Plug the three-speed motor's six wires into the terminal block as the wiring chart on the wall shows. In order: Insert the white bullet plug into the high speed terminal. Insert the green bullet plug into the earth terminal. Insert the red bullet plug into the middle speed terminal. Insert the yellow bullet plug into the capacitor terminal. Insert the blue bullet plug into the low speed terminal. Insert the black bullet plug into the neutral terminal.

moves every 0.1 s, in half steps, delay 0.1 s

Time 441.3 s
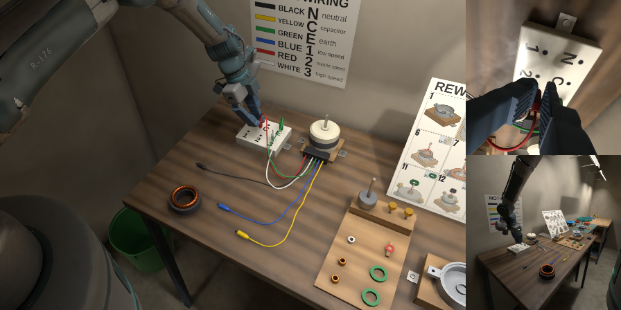C546 R508665439533594488552492585009e455539386

hold
hold
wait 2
R500498496
hold
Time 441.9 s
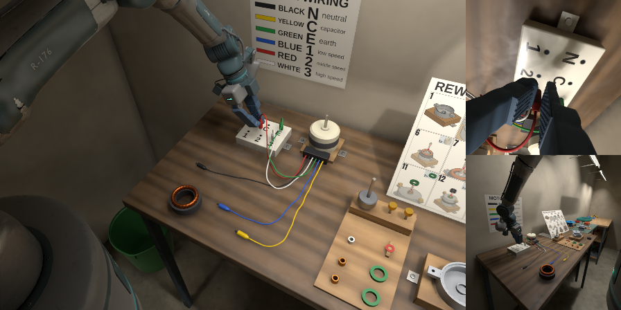C546 R508665439534593488552493585009e455539386

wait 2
R501500497
R501504497501500502500
R501508497
R501508497503500501500
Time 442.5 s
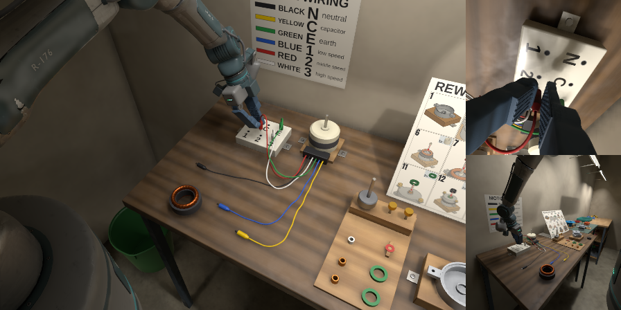C546 R508666439533594488552493585009e456539386

R500510496503500501500
R498510497
R499510498
R499508498
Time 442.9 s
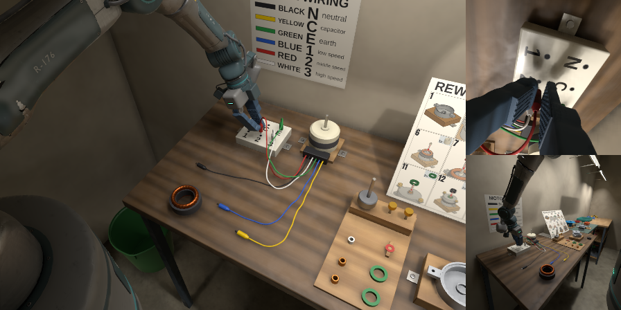C546 R508669439532594489552492585009e456541386

R501508497
R501508497
R500508496
R500508496
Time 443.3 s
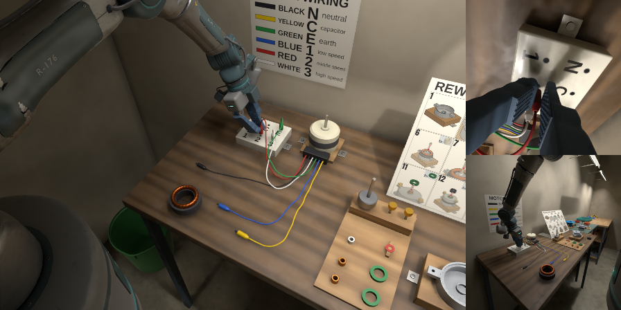C546 R508671439533594489552492585009e456543386

R498508497
R498512497
R499516494
R498516492
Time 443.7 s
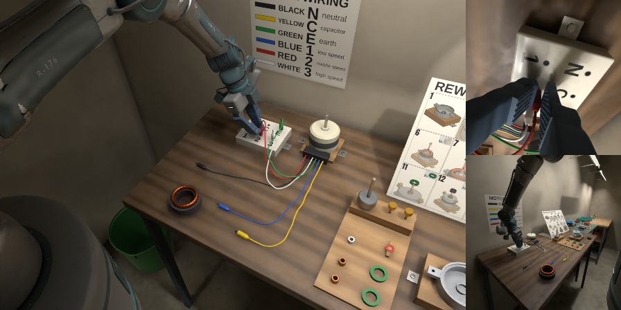C546 R508672439533594489552492585009e456545386

R498520492
R497522490
R497524490
R497524490
